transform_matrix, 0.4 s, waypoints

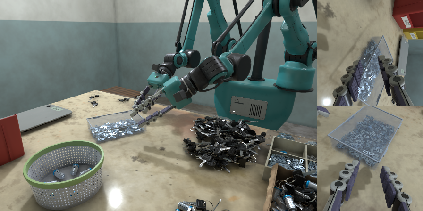R 626 -308 50, 78 -11 -61, -14 -99 0, 40. L 764 -206 83, 45 -69 -57, 36 -44 82, 31. Camera 1244 166 346, -79 -50 -35, -54 84 1
right matrix: 0.607 -0.144 0.781 0.626 -0.091 -0.990 -0.112 -0.308 0.789 -0.003 -0.614 0.050; gripper: 0.040
left matrix: 0.817 0.357 0.453 0.764 0.575 -0.443 -0.688 -0.206 -0.045 0.822 -0.567 0.083; gripper: 0.031

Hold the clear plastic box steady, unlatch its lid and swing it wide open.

right matrix: 0.613 -0.144 0.776 0.648 -0.087 -0.990 -0.115 -0.311 0.785 0.003 -0.620 0.025; gripper: 0.036
left matrix: 0.815 0.359 0.455 0.779 0.578 -0.441 -0.687 -0.226 -0.047 0.823 -0.567 0.057
